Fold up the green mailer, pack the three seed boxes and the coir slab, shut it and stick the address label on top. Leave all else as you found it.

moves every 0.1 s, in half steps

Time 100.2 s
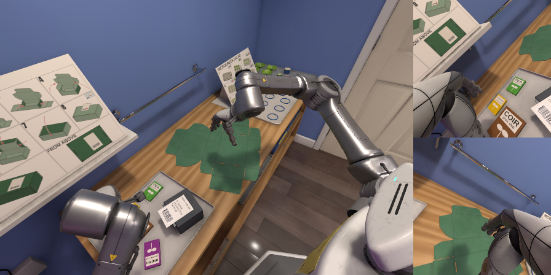C543 R508631392500600500439500580104t509490633i525612635m507613635r489613631e601596408 L428632314500600500560500420104t509510633i525388635m506387635r489387631e438634222

R503498500 L503498500
R503496500 L503494500
R503488500e497492500 L503486500e500492503
R503478500e499482501 L504476498e499480501
R504466498e499470501 L503466497e499470501
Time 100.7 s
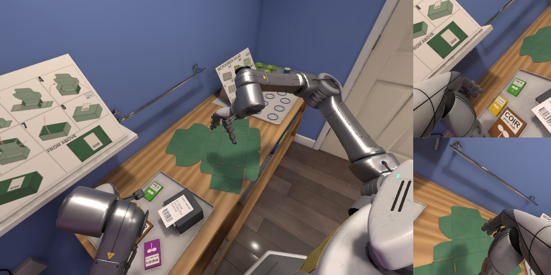C543 R508628392500600500439500580104t509490633i525612635m507613635r489613631e601594408 L428629314500600500560500420104t509510633i525388635m506387635r489387631e437632222

R504458498e497462500 L503458497e500462503
R503450500e497456500 L503450500e499456504
R503442500e497452497 L503442500e499450507
R503448500e497456497 L503446500e499454507
R503458500e497462500 L503456500e499462504
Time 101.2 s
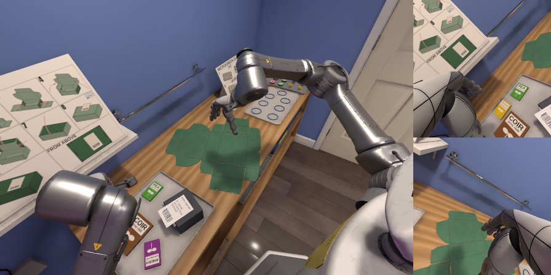C543 R508616392500600500439500580104t509490633i525612635m507613635r489613631e601582407 L428616313500600500560500420104t509510633i525388635m506387635r489387631e437620223

R501460499e497462500 L503458500e500462503
R503458497e497462500 L503460500e500462503
R504460498e499464501 L504460498e500464503
R504458498e499462501 L504456498e499462504
R503458500e499462501 L503456500e500460503
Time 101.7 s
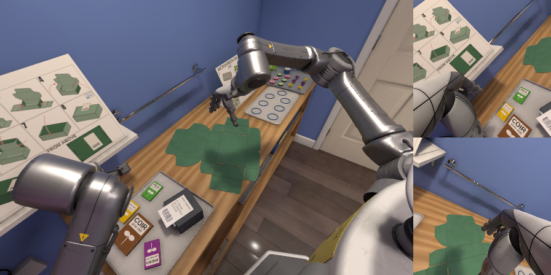C543 R508605392500600500439500580104t509490633i525612635m507613635r489613631e601572407 L428606314500600500560500420104t509510633i525388635m506387635r489387631e437610223

R503454500e497460500 L503454500e499458504
R503456500e497460500 L504456498e500460503
R503454500e497460500 L504454498e499460504
R504458498e499462501 L501458499e499462504
R504458498e499460501 L503456500e499460504
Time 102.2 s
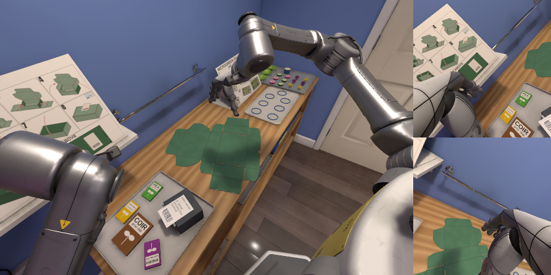C543 R508594391500600500439500580104t509490633i525612635m507613635r489613631e601561407 L428595314500600500560500420104t509510633i525388635m506387635r489387631e437599223

R503454500e497458500 L503452500e499456504
R503454500e497458500 L504452498e499456504
R503454500e497460500 L504454498e500458503
R504458498e499462501 L504458498e500462503
R503456500e497460500 L503456500e499460504
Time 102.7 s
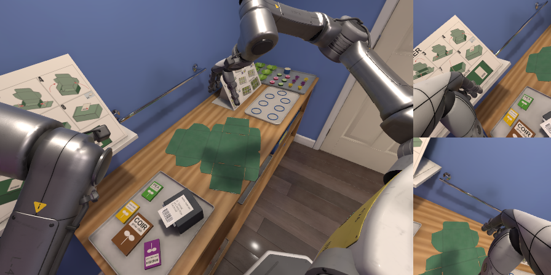C543 R508583392500600500439500580104t509490633i525612635m507613635r489613631e601550407 L428583314500600500560500420104t509510633i525388635m506387635r489387631e437587222

R503458500e497460500 L503456500e499460504
R503458500e499462501 L503458500e500462503
R504464498e497464503 L504464498e500466500
R504472498e497472503 L504472498e500474500
R504484498e500486503 L504484498e499486501
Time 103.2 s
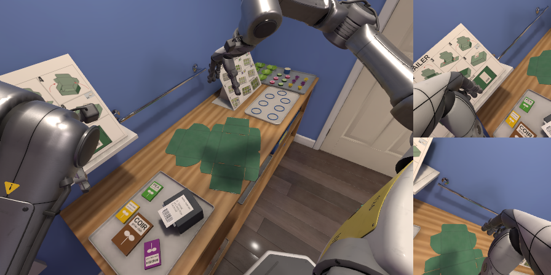C543 R508574391500600500439500580104t509490633i525612635m507613635r489613631e601540408 L428575313500600500560500420104t509510633i525388635m506387635r489387631e438578222

R503494500
hold
hold
hold
hold
B500498501
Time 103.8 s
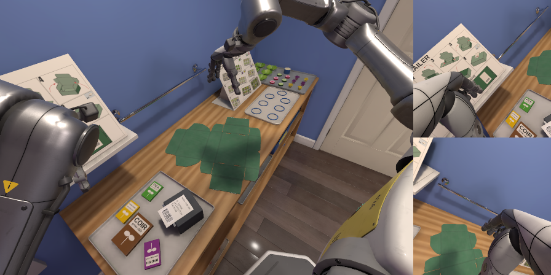C543 R508574392500600500439500580104t509490633i525612635m507613635r489613631e601539408 L428575314500600500560500420104t509510633i525388635m506387635r489387631e438577222

B499492504
B499482508
B498471512
B497461516
B496453520
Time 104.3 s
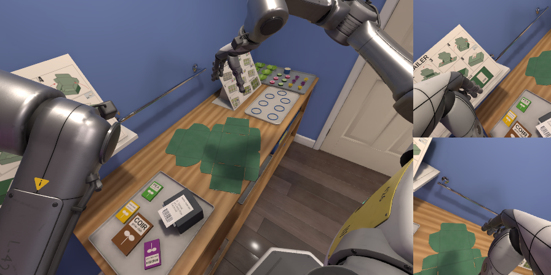C543 R513574395500600500437500578104t509490633i525612635m507613635r489613631e606539414 L436575314500600500563500422104t509510633i525388635m506387635r489387631e448577223

B497445524
B497439527
B496434529
B496431530
B496429531
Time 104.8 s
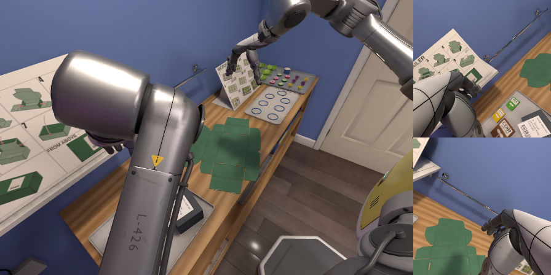C543 R527574405500600500430500571104t509490633i525612635m507613635r489613631e618539433 L458575317500600500570500429104t509510633i525388635m506387635r489387631e480577228

B496429531
B496431530
B496434528
B496439526
B496445524
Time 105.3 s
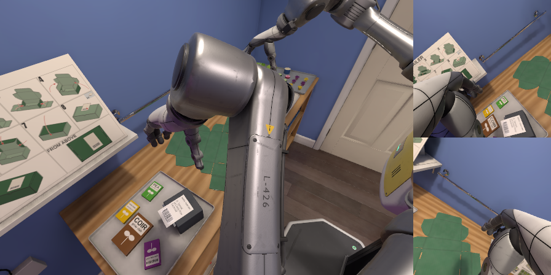C543 R542574418500600500422500563104t509490633i525612635m507613635r489613631e628539455 L483575323500600500577500436104t509510633i525388635m506387635r489387631e513577236

B497453521
B498462516
B498472512
B498482508
B499492504
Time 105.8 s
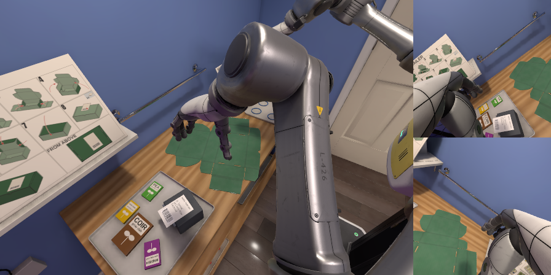C543 R549574426500600500419500559104t509490633i525612635m507613635r489613631e633539467 L495574328500600500581500441104t509510633i525388635m506387635r489387631e530577242

hold
hold
hold
hold
hold
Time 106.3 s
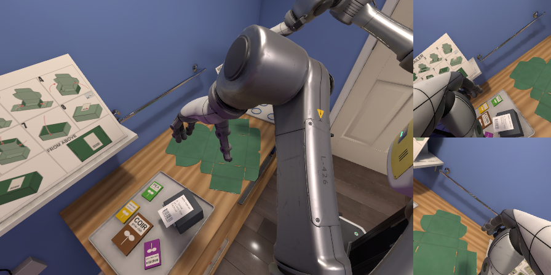C543 R548574425500600500419500559104t509490633i525612635m507613635r489613631e633539467 L495575327500600500581500441104t509510633i525388635m506387635r489387631e531577242

hold
hold
hold
hold
R501502495494500501500
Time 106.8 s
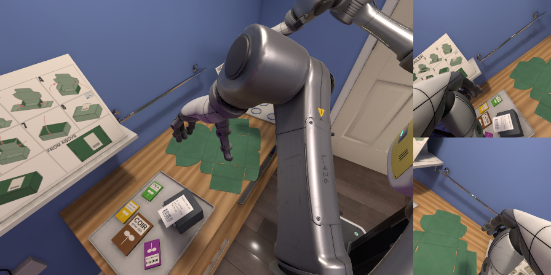C543 R548574425500600500419500559104t509490633i525612635m507613635r489613631e633539467 L495575327500600500581500441104t509510633i525388635m506387635r489387631e531577242

R500508484486500503500e499508503
R496514468477500504500e498514504
R494516453466502505500e497520506
R490516439453502506500e499528510
R491512427442506508500e500534512
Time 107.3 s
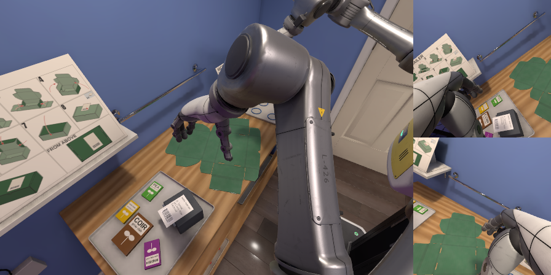C543 R546577414497597476419512558104t509490633i525612635m506613635r489613631e633543468 L495575327500600500581500441104t509510633i525388635m506387635r489387631e531577242

R491506420431510507500e501542513
R489494412418514505500e502548515
R486476411406520501500e502552515
R483458418394528496500e504556516
R477438435384534490500e507562517
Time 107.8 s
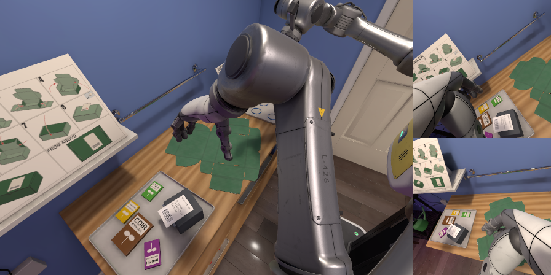C543 R542572389486555418428551546104t509490633i525612635m506613635r489613631e633553472 L495575327500600500581500441104t509510633i525388635m506387635r489387631e531577242

R468420460376540483500e510568517
R457408497366546475500e512572516
R444408539359550467500e513576515
R434422586355554460500e515582514
R426448632351558456500e518586511
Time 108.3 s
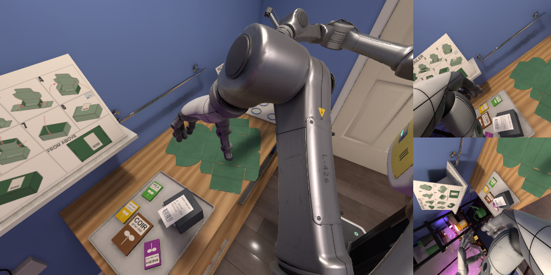C543 R529549389455467417452587491104t509490633i525612635m506613635r489613631e636569475 L495575327500600500581500441104t509510633i525388635m506387635r489387631e531577242

R421486673346562452500e518584508
R426534705343564447500
R438582719342564445500
R455612705349560445500e513558499
R471620668365552448500e506532499
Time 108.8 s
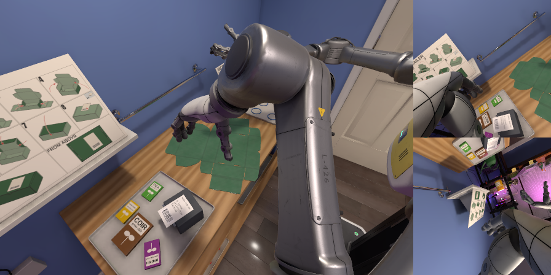C543 R508555442413458526458536417104t509490633i525612635m506613635r489613631e642585477 L495575327500600500581500441104t509510633i525388635m506387635r489387631e531577242

R484620629377544453500
R495618597387542456500
R506618575393540457500
R516618557400540458500
R524616539407540458500
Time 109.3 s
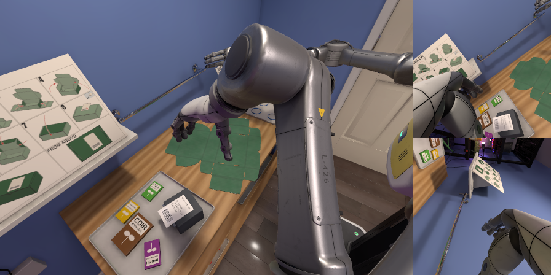C543 R506593473434551556426472439104t509490633i525612635m506613635r489613631e642587477 L495575327500600500581500441104t509510633i525388635m506387635r489387631e531577242

R532610523415538459500
R540606514420540460500e492494498
R547604514428544458500e494498497
R557602523438546455500e490508494
R560596528452544456500e489514493
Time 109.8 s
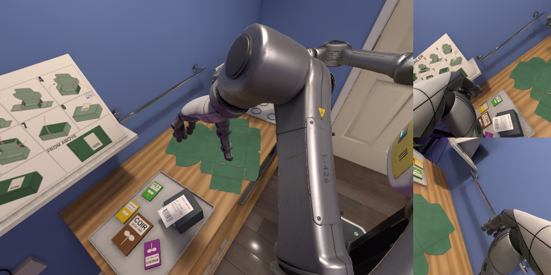C543 R518624477478596519402479492104t509490633i525612635m506613635r489613631e642588477 L495575327500600500581500441104t509510633i525388635m506387635r489387631e531577242

R559578531467540461500e489518493
R552560526477532467500e489516493
R543546519482524473500e489512493
R533532513489516481500e492510493
R523518508494510490500
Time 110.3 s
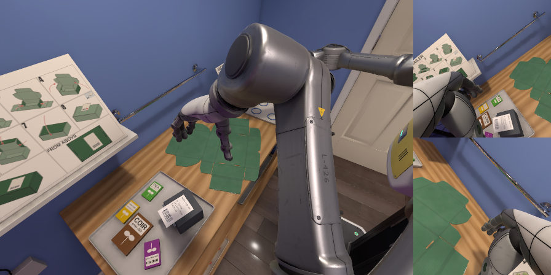C543 R531640482508600499402508520104t509490633i525612635m506613635r489613631e641591476 L495575327500600500581500441104t509510633i525388635m506387635r489387631e531577242

R512508505499506494500
hold
R502498499
hold
hold
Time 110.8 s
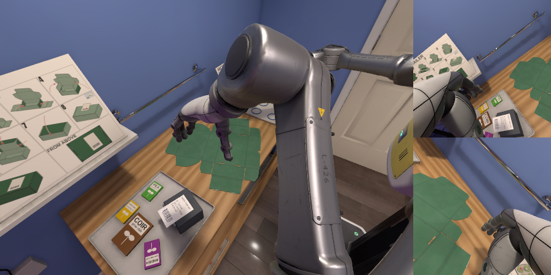C543 R532641482511599498403511522104t509490633i525612635m506613635r489613631e641592475 L495575327500600500581500441104t509510633i525388635m506387635r489387631e531577242

hold
hold
R505496502
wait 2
R503498498
hold
R502500499t500502501i500498501m500498500r500498500 L503506505t500498501i500502501m500502500r500502500
R500508500t501505501i500495501m500494500r500494500 L504540523499494498500t501495501i500505501m500506500r500506500e500494500
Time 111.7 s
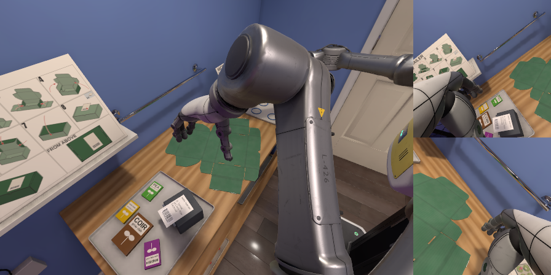C543 R533641482511599498403511522104t509490633i525612635m506612635r489613631e641591476 L495575327500600500581500441104t509509633i525388635m506388635r489387631e531577242

R496518500499500503500t501508500i500492500m500491500r500491500 L503574542499490498500t501492500i500508500m500509500r500509500e494510510
R493524499t502510500i500492499m500490500r500490500 L502590552499488498500t502490500i500508499m500510500r500510500
R493526499t501504500m500495500r500495500 L501594555499488498500t502490500m500510500r500510500
R493522499t501504500i500500499m500496500r500496500 L500592553499488498500t502490500i500506499m500510500r500510500
R495524499i500499500 L504594551501488497500t502490500i500508500m500511500r500511500
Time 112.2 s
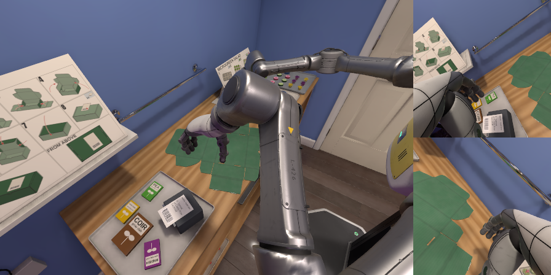C543 R530647482510600498403510522084t510501634i525601635m506601635r489602631e639595474 L494597340503600498586497450077t511495634i525400635m506403635r489403631e528585248

R495522498501498502500t500506500i500496500 L505592553501488497500t502489500i500510500m500511500r500511500
R495522498t500501500i500498500m500499500 L503592554499486498500t502489500i500510500m500511500r500511500
R495522498499500503500 L503592554499486498500t502490500i500510500m500511500r500511500
R493524499 L502592552499488498500t501491500i500511500m500505500r500505500
R493522499501500502500t500499500 L501592550499488498500t500498500i500505500m500505500r500505500
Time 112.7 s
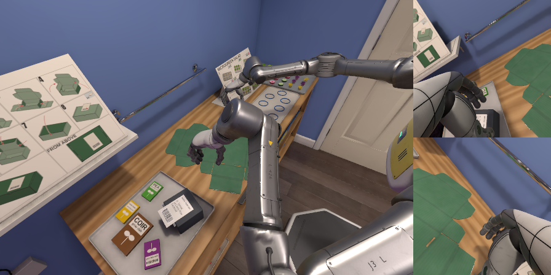C543 R528653482509600497403509522079t511504634i525599635m506599635r489600631e637599472 L494622354506600498591494460044t514479634i525417635m506419635r489419631e525601261

R494522497 L501592550499488498500t500498500i500505500
R495522498501500502500 L502592552499488498500t500498500i500502500m500502500
R494522497 L502592552499488498500t501485497i500509499m500504499
R493522499 L500592553499488498500t500499500i500501500m500501500
R493522499501500502500 L499592551499488498500t500494499i500504499m500503499
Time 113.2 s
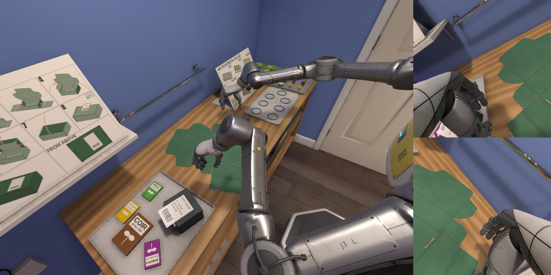C543 R526659481508600498403508522080t511503634i525599635m506599635r489600631e635602470 L494644366509600498595491469030t515470633i525425635m506424635r489422631e526617275

R494522497 L499592551500486500500t499507502i500497501m500498501
R495520498499500503500 L501584546500488500500t499504501e516540553
R499512498 L501552527
R502502499 L502516508
hold
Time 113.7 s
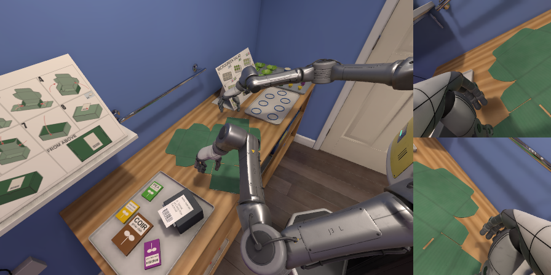C543 R524664482507600497403507522080t511503634i525599635m506599635r489600631e633604468 L494663376510599497597489477037t514475634i525423636m506422636r489422631e529625284

hold
L500498500500498500500
L500498500
hold
R501498497
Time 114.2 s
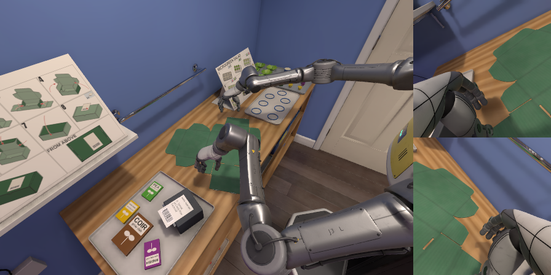C543 R524664481507600498403507522080t511503634i525599635m506599635r489600631e633604468 L494663376510599498597490478037t514476634i525423636m506422636r489422631e529625284

hold
hold
hold
R505528502 L504530500499500494500
R508556502501500497500 L504560500499502489500
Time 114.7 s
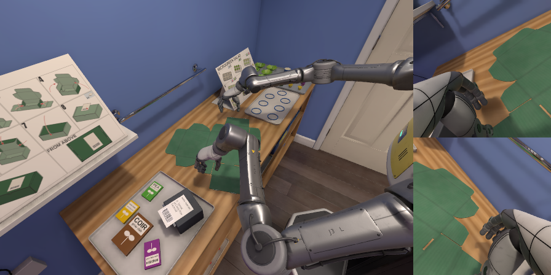C543 R524666481506600498403507522080t511503634i525599635m506599635r489600631e633605467 L494665376512599497597488478037t514476634i525423636m506422636r489422631e530625285

R510572501499500494500 L504578500497502486500
R508566502500502496500 L503572498498500488500
R509554500 L506554499
R506534499e489512485 L505536497499500498500
R505524497e490506490 L506526499
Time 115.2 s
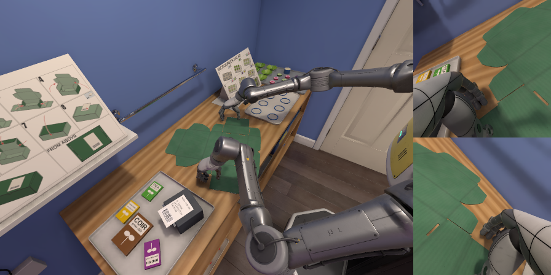C543 R525682482510599497403510522080t511503634i525599635m506599635r489600631e631612463 L495681376520598495595479478037t514476634i525423636m506422636r489422631e533631286

R506522499500500500500 L506524499
R514516497 L512514498
R524504493 L519506494
R545502486500506500500 L525506491500506500500
R561502477499510498500 L522506490499512498500e499496487
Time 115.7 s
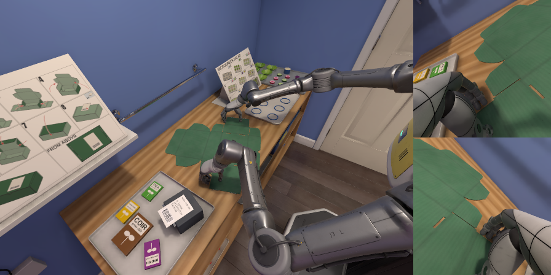C543 R530685480509600498403509524081t511503634i525600635m506600635r489600631e636614465 L498684375519598496595481476037t514476634i525422636m506422636r489422631e535633284

R570504474499514498500 L522506490499514498500e497494486
R571504471499514498500m500498500 L520506491498514497500
R571504471499514498500 L520506491498514497500
R570504469496514498500 L520506491498514497500i501501500
R570504469496514498500i500499501m500499501 L522506490499514498500
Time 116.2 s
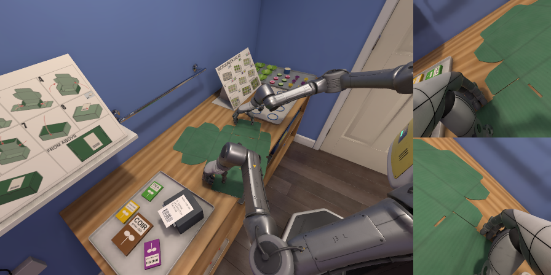C543 R547685474508600497407509535080t511503634i525600635m506599635r489600631e655619471 L502684374518598493592480465038t514476634i525422636m506422636r489422631e534631280

R570504469498514497500 L522506490499516498500i500502500
R569504468498514497500 L523506492499516498500
R569504468498514497500i500498500 L524506493498514497500m500501499
R570506465498514497500m500498500 L522506494498514497500
R570506465498514497500m500498500e548510500 L522506494499514498500
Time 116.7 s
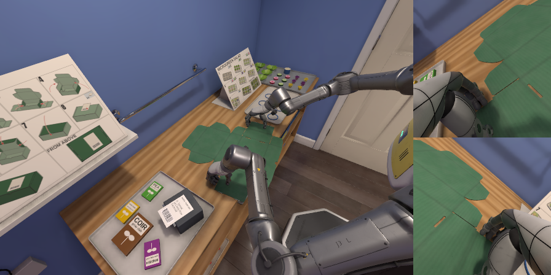C543 R564684466507600495412508547080t511503634i525599636m506600635r489600631e670624472 L507684372517598491586480453037t514476634i525423635m506423635r489422631e535631276

R570506465498514497500m500498500e546508499 L525506495499514498500
R568504466498514497500e545510498 L525506495499514498500
R567504464498514497500e543512494 L525506495498516497500i501500500
R563498464498514497500t500501500i500498500m500497500r500498500 L523498496498514497500
R537466479t501505500i500495500m500494500r500495500 L511466499i501499500
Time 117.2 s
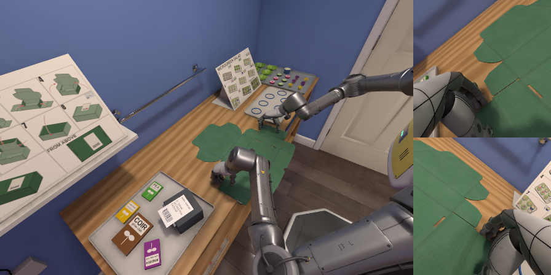C543 R580684457506600495419508558079t511503634i525599636m506599635r489600631e683627471 L512684372517598489580480443036t514476634i525423635m506423635r489422631e535630274

R506436494498504497500t501508500i500492500m500492500r500492500 L496434500499504498500
R491442500t502510500i500491500m500491500r500490500 L489442501i500499500
Rt502511500i500490500m500490500r500489500 Li499500500
R500494500t502511500i500490500m500489500r500489500
Rt502510500i500490500m500494500r500494500
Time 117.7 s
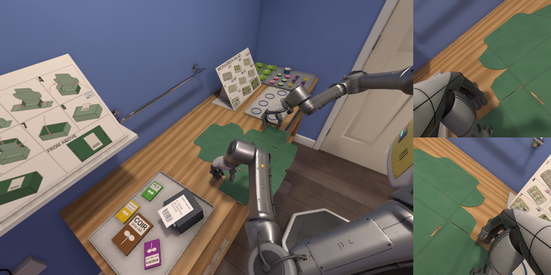C543 R581675456508599493420510559050t513518634i525584636m506584635r489584631e682623473 L511675372517598488578479442037t514476634i525423635m506423635r489422631e532626274

Rt500502500i500495500m500495500r500495500
Rt500502500i500496500m500496500r500496500
Rt500501500m500499500 L502496499
Rt501513498i499492498m500497499
Rt500501500i500499500m500499500
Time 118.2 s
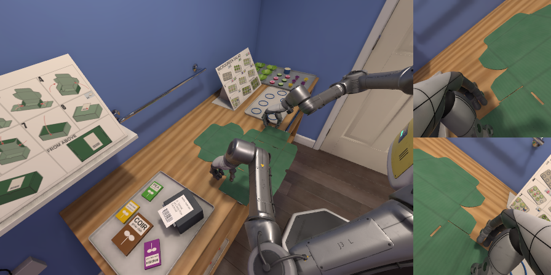C543 R581675457508599493420510559036t514525634i525576635m506578635r489578631e682623473 L511675372517598488578479442037t514476634i525423635m506423635r489422631e532626274

Rt500504500i500498500m500498500
Rt499495501i501504501m500500501
hold
R514500488507500508500t500501500i500498500m500497500r500497500 L518500487506500510500t501496500i500503500m500502500r500503500
R537500468518500524500t500505499m500499499r500496500 L549500470519498529500t500495499i500502500m500500501r500504500
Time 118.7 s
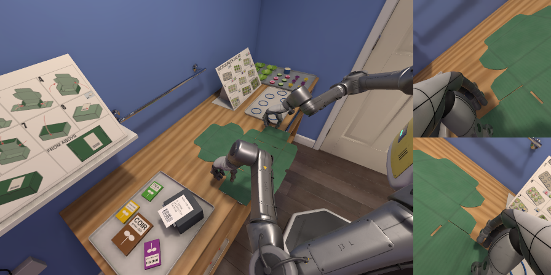C543 R582675455504600497420505559033t515526634i525575635m506576635r489577631e683624473 L513675371512599491580485441034t515474634i525424635m506424635r489423631e533626272

R555500451527502535500t501514497i499492498m500497498e580546466 L577500457528498541500t501484496i500508498m500504499
R562498444530502541500t500501500i500499500m500498500 L586498453533498546500t500499500i500502500m500502500
R561502445530500541500t500505499i500497499m500498500 L585502456533498546500t500496500i500503500e590558419
R557506447529500539500t499494502i500503501m500501501 L581504456532498544500t500489497i499507499m500504499
R557506447529502539500m500500501e583548435 L579506457532498544500t499502500i500499500m500500501
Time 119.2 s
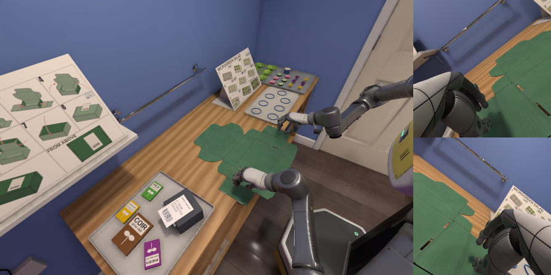C543 R596675444470593523426463556026t515531634i524572635m506574635r489574631e705636461 L531674360472594518577533446015t517461632i524432634m506428634r489426631e553640251

R557506447530502541500e578540435 L581506456535498545500t499508502m500500501
R559506446530500541500m500499500e574530435 L583506455533498546500e612532434
R557506447530500541500e565524440 L584508457533498546500e599520444
R552518438532506540500e544536431 L586520465531494547500e595526469
R543538425534514540500e511562411 L592538480529488548500e595548506
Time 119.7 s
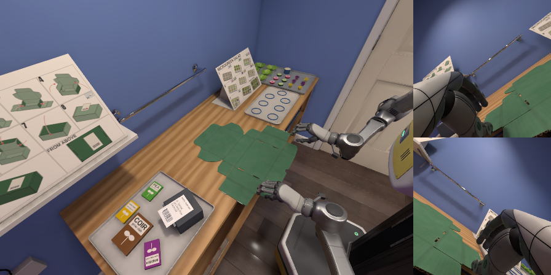C543 R609676430443567548448426542029t515528634i524574635m506573635r489574631e723645444 L551676351437567539556574464029t515472635i525427635m506427636r489426631e581648237

R536550413537520541500e486580395 L596550491528480549500e594562541
R533554408538522543500e469580389 L597554496528478549500
R515548429531518535500 L570550506523482540500
R481540471519510521500 L521542525514492524500
R461528508509502508500 L482530533504498511500
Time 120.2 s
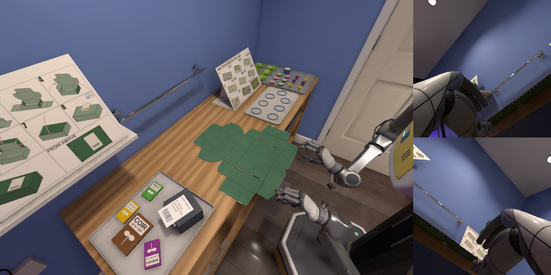C543 R611687417437534570477406525029t515528634i524574635m506573635r489574631e715662422 L565687353414534539531594486029t515472635i525427635m506427636r489426631e598662250

R464516522 L469516527
R475506521 L471506519
R480502518 L476502514
R485502513t501504500i500497500m500497500r500497500 L481500511t501495500i500502501m500504500r500503500
Rt501506500i500495500m500495500r500495500 Lt501493500i500503501m500506500r500505500
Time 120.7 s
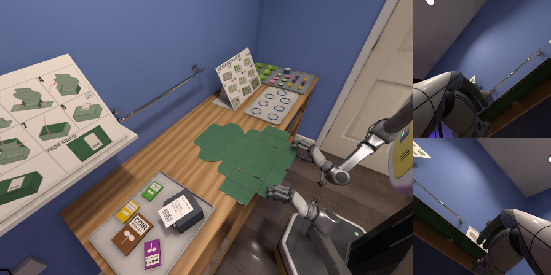C543 R605689421437534570477406525026t515530634i524572635m506572635r489573631e709663424 L558689358414534538531594486025t515469635i525428636m506429636r489427631e595664255

Rm500495500r500495500 Li500504501m500506500r500505500
R502498499t501505500i500495500m500495500r500495500 Lt501494500i500506500m500506500r500505500
Rt501505500i500495500m500495500r500495500 Lt501495500i500507500m500506500r500505500
Rt501505500i500495500m500495500r500495500 Lt501495500i500507500m500506500r500505500
Rt501505500i500495500m500495500r500495500 Lt501495500i500507500m500506500r500505500
